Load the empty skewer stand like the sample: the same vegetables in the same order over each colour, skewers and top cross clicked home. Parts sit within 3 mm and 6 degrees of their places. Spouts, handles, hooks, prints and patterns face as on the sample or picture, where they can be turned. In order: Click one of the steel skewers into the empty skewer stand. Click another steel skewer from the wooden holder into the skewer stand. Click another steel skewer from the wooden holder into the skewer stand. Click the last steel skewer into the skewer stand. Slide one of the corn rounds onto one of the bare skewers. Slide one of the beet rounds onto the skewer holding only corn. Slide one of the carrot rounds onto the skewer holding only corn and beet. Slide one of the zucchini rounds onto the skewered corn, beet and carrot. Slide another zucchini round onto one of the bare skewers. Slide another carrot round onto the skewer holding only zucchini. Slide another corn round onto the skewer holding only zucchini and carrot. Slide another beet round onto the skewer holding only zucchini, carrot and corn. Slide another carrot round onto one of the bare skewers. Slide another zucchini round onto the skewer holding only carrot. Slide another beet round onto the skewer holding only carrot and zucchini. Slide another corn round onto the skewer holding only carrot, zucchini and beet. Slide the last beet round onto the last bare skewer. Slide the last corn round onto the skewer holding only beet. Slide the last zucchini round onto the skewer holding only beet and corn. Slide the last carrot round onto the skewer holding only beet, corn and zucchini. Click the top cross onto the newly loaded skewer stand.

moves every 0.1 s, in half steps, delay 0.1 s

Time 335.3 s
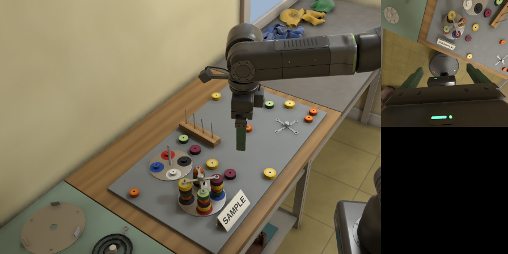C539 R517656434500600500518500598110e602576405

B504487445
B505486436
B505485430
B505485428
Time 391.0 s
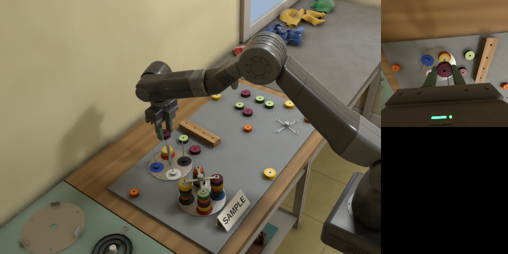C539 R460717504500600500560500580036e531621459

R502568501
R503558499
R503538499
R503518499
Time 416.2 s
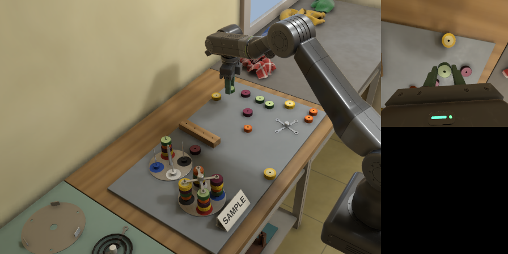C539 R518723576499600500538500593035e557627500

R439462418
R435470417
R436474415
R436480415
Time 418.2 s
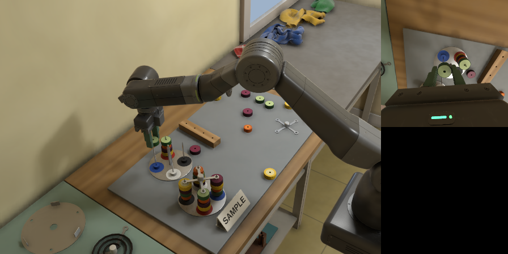C539 R451712490500600500538500592035e528621451

R501500498
hold
hold
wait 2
R506498502
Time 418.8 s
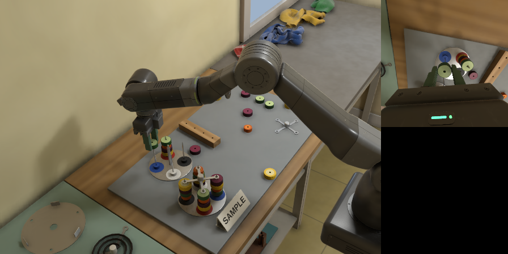C539 R450713490500600500538500593035e528622451

hold
hold
R502498501
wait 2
R502506501
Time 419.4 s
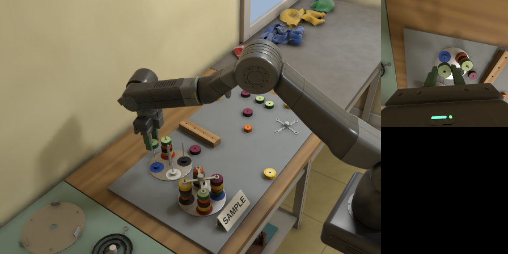C539 R450713490500600500538500593035e528621451

R503514499
R503524499
R502530501
R504546502
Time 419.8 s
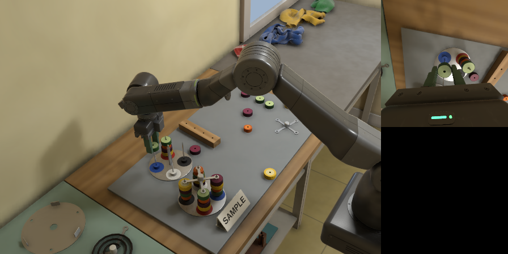C539 R450718490500600500538500593035e527623451

R504560500
R503566499
R503564499
R502548501
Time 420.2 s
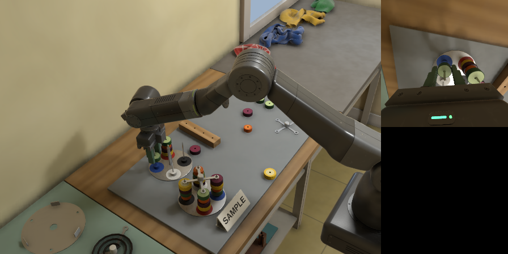C539 R450730490500600500538500593035e524628452

R502528501
R503510499
R503502499
hold
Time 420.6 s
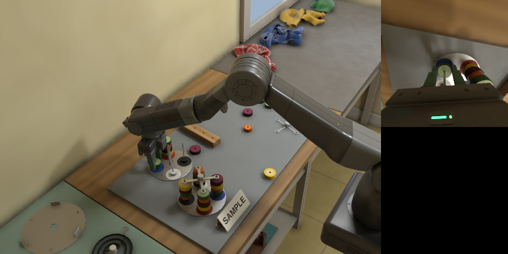C539 R450736490500600500538500593035e522631452

hold
R503500499500500500510
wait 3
R502498501
hold
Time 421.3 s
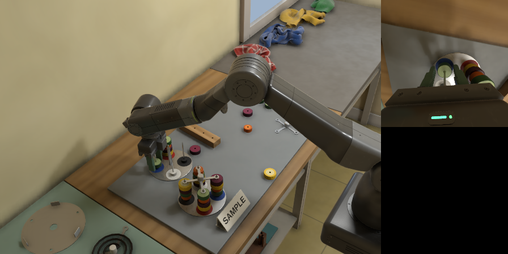C539 R450736490500600500538500593045e522631452

R502488501
R502472501
R502460501
R503458499
R503470499
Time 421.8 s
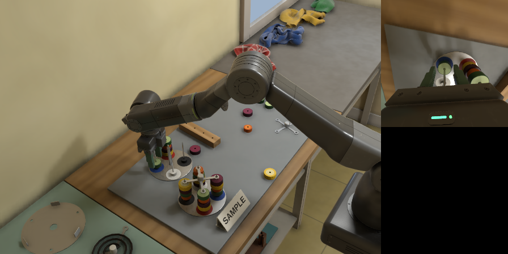C539 R450731490500600500538500593045e523629452

R502486501
hold
hold
hold
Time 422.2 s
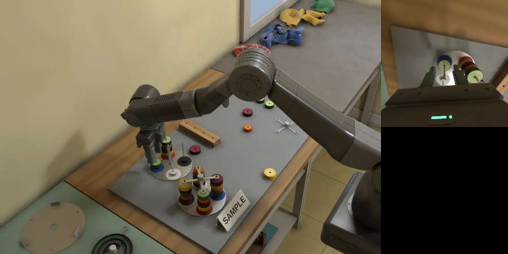C539 R450728490500600500538500593045e524627452

R503482499
R506462500
R517438507
R534430516
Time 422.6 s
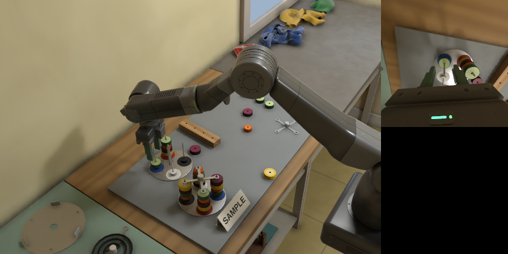C539 R451722490500600500538500593045e526625451

R559450531500502500500
R582482543500506500496
R590496548500508500500
R592498549500508500500
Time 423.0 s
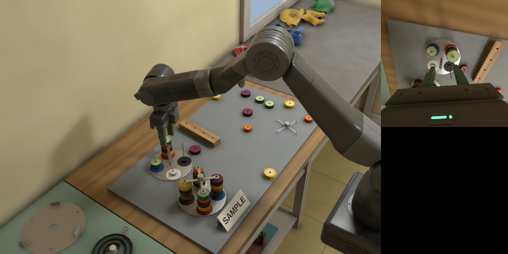C539 R465714498499600500541500591045e534615454

R592500549500510500500
R592500549501510498500
R591500546501510498500
R591502546500510500500
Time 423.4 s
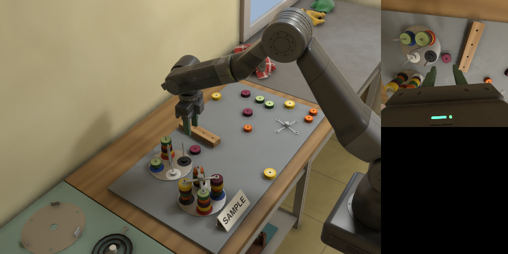C539 R484714508500600500547500588041e545606459

R591506546500510500500
R590508548501510498500
R589510548501510498500
R589514546500510500500
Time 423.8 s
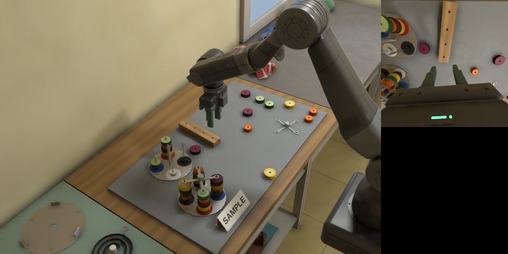C539 R504716519500600500554500584041e554601464

R589518546500510500500
R587526545500510500500
R580536542501508498500
R572544536
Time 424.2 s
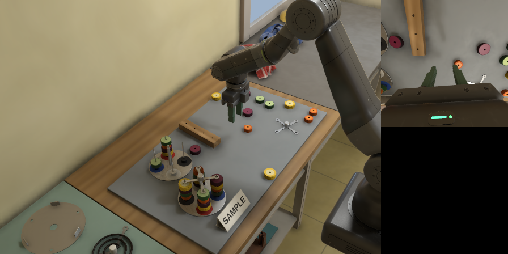C539 R523721529499600500560501580041e562600471

R552548526
R532548516
R516538504
R504522500
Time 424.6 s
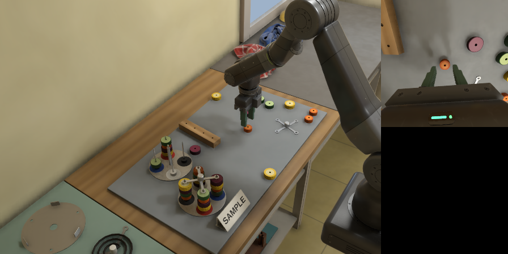C539 R533732535500600500561500580041e563604479

R501510498
hold
hold
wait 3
R499498497
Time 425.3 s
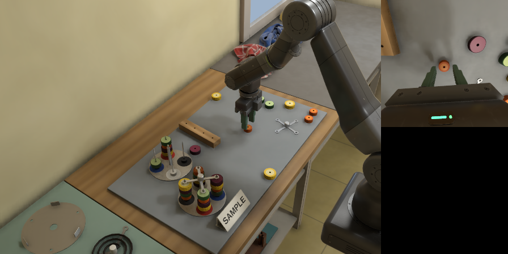C539 R533734535500600500560500580041e562605480

hold
hold
hold
R499510497
R499522497
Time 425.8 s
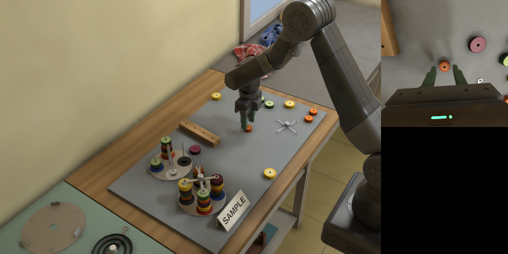C539 R533734534500600500561500580041e562605480

R499526497
R501520498
R501510498
hold
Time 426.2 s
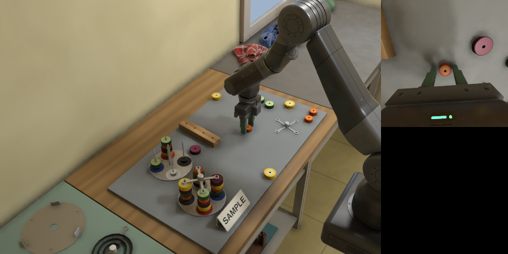C539 R533739534500600500560500580041e559608482

hold
R501498498499500502481
hold
hold
hold
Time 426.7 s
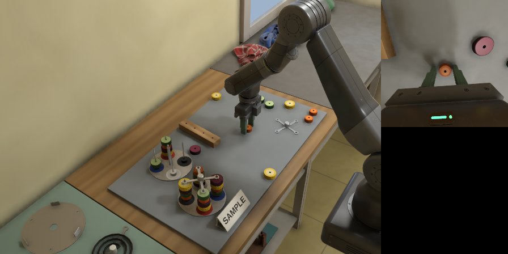C539 R533739534500600500560500580041e560608483

hold
hold
hold
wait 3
R501482498
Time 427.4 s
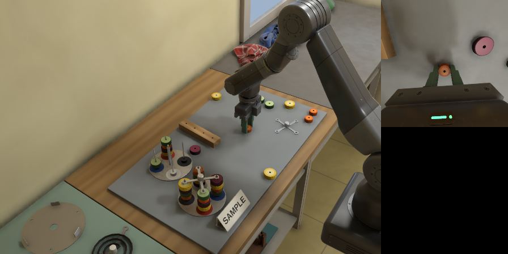C539 R533739534500600500560500580029e560608482

R497460497
R481436488
R462422478
R441426465
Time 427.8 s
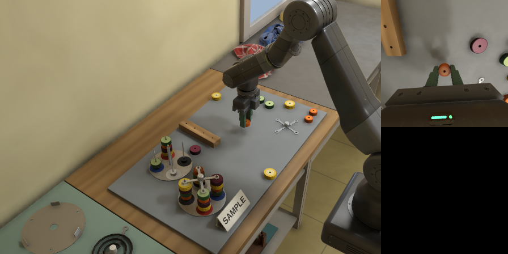C539 R530729533499600500561500580029e562604479

R426440459
R417454455
R414464451500500500500
R412472451
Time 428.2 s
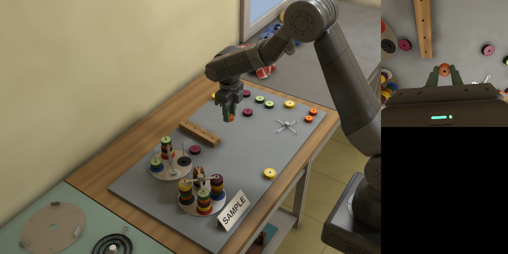C539 R513717524500600500561500580029e560600469

R410478450
R409484449
R409488449
R410492450
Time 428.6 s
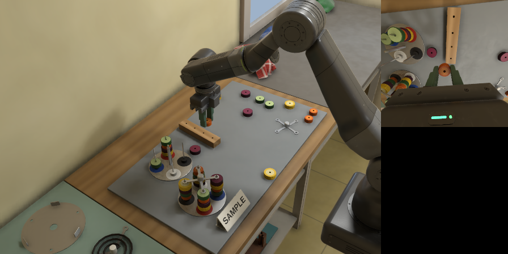C539 R493713513500600500561500580029e552602462

R410494450
R409496449
R409496449
R410498450
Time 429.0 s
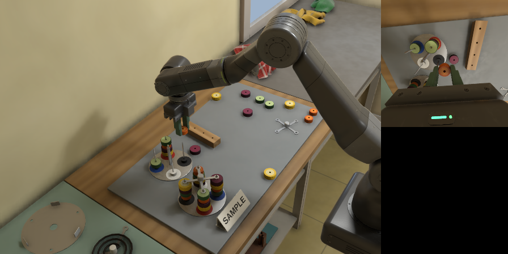C539 R472712502500600500561500580029e542608457

R416500452
R428502459
R442502467
R461504479
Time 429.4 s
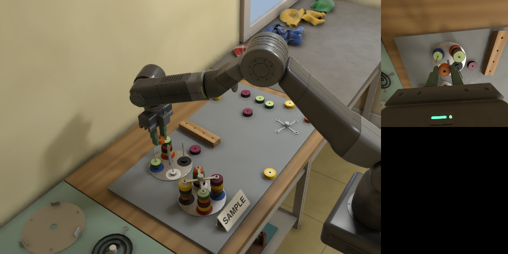C539 R455712492500600500561500580029e531617452

R480504490
R493502495
hold
hold
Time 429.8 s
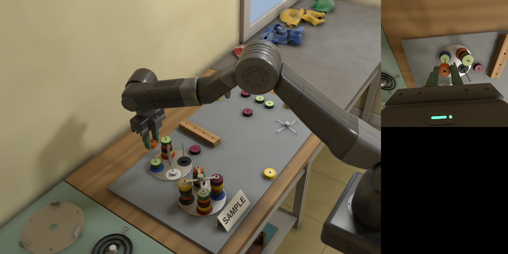C539 R450713490500600500561500580029e528622451

hold
hold
R504498502
R506498502
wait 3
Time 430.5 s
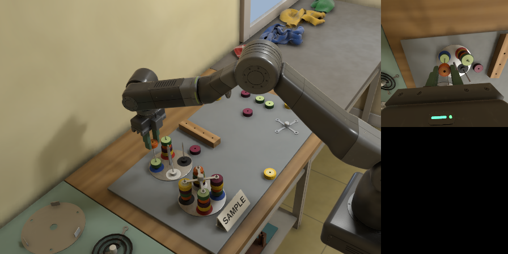C539 R450713490500600500560500580029e528621451

R502508501
R502518501
R502530501
R503540499
R503558499
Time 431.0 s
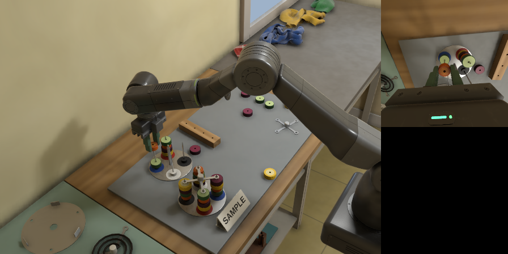C539 R450717490500600500560500580029e527623451

R502570501
R503560499
R503540499
R503518499
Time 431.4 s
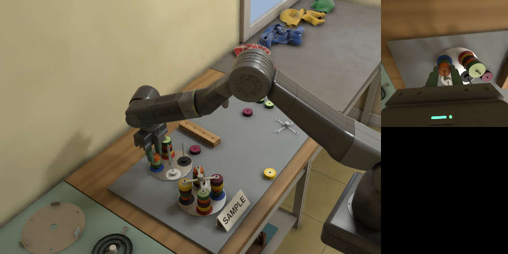C539 R450729490500600500560500580029e524628452

hold
hold
R502502501500500500510
hold
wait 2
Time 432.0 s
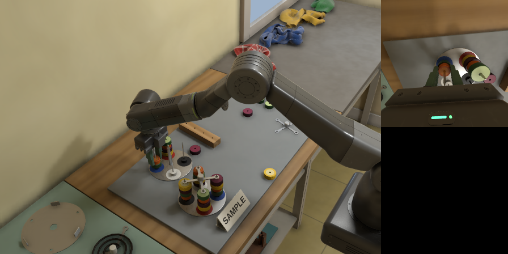C539 R450732490500600500560500580029e523629452

hold
R503498499
R503490499
R503482499
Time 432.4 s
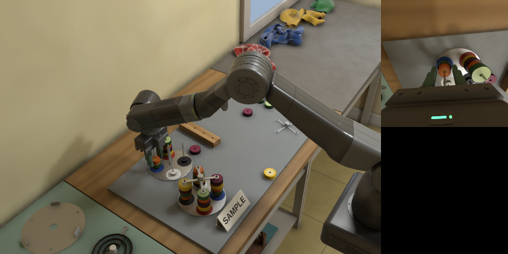C539 R450732490500600500561500580039e523629452

R502478501
R502478501
R502484501
hold
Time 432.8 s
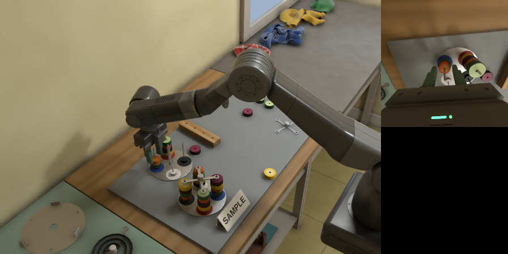C539 R450728490500600500560500580039e524628452

R503496499
hold
hold
R502480501
R504460500
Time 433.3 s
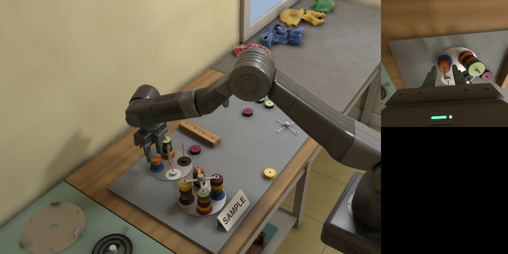C539 R450727490500600500561500580039e524627452

R518434499
R536422496500500500512
R567434491
R592462486
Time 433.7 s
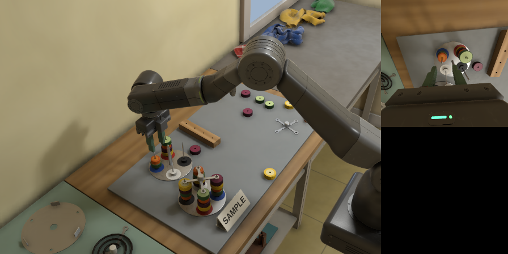C539 R456713489500600500560500580039e530619450

R604482485
R606494484
R606498484
R606500484
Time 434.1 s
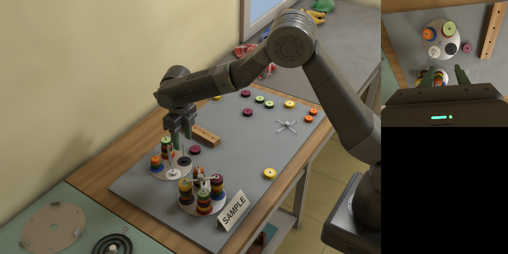C539 R478710486499600500561500580051e545603447

R606502484
R605502483
R605504483
R606508484
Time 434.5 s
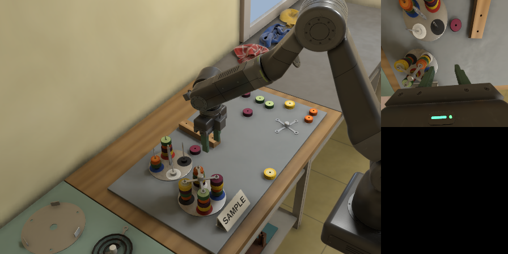C539 R501711482499600500560500580051e559592445

R606514484
R604518485
R602524484
R598534484
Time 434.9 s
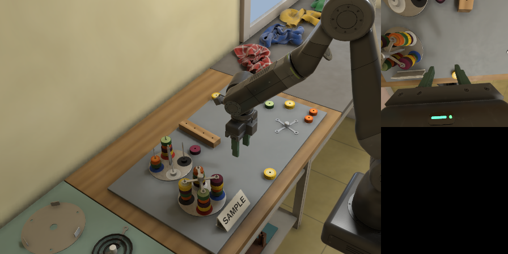C539 R524714479499600500560500580051e571586442

R589546485
R579556487
R556560491
R530558495
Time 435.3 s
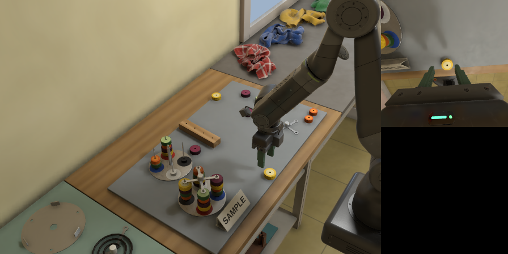C539 R542725476500600500560500580051e574585444

R514544497
R505526498
R503510499
hold
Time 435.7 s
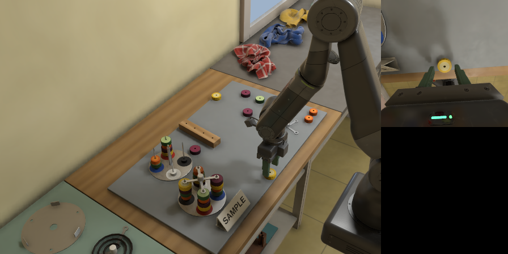C539 R545734475500600500560500580051e566589448

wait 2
R500500500
R500506500500500500497
R502518501500500500496
R502524501
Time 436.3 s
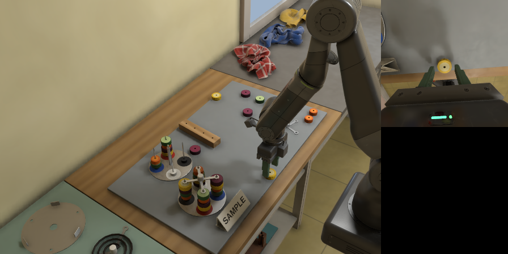C539 R545734475500600500560500580051e565589448

R502524501
R503516499
R501506498
hold
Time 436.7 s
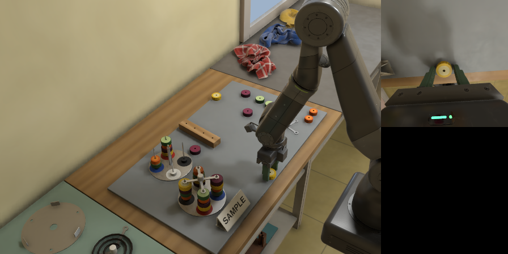C539 R545739475500600500561500580047e560593450

hold
R502500501500500500497
hold
hold
hold
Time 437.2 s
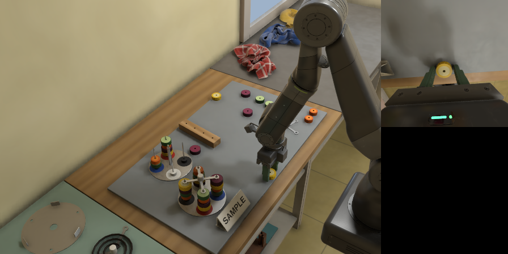C539 R545740475500600500560500580046e560593451

R501498498500500500497
hold
R500498500500500500497
hold
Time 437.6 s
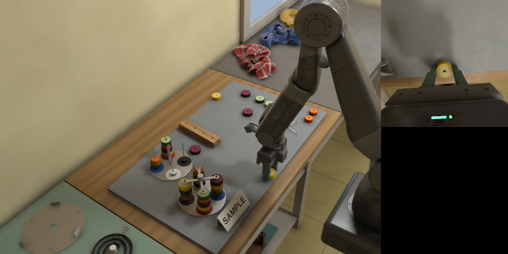C539 R545739475500600500560500580041e560593450

hold
R503500499
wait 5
R500500500
hold
hold
R501500498
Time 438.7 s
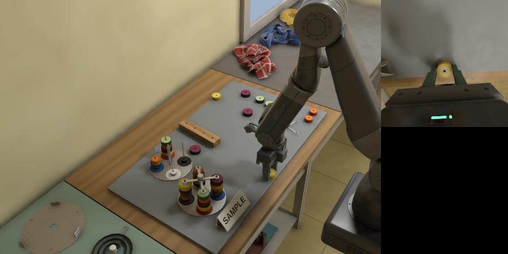C539 R545739475500600500560500580039e560593451

hold
R501496498
R500482500
R496462500
R477438503
R456422506
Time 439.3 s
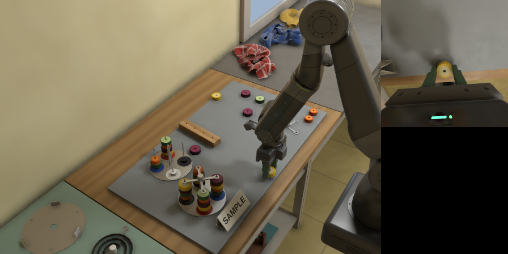C539 R544735475500600500560500580039e563590449

R433426509
R417440513
R405456515
R401466515
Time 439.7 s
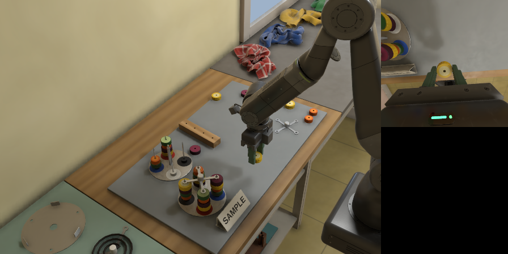C539 R530720477500600500560500580039e571586443

R398474516
R398480516
R398486516
R396488515
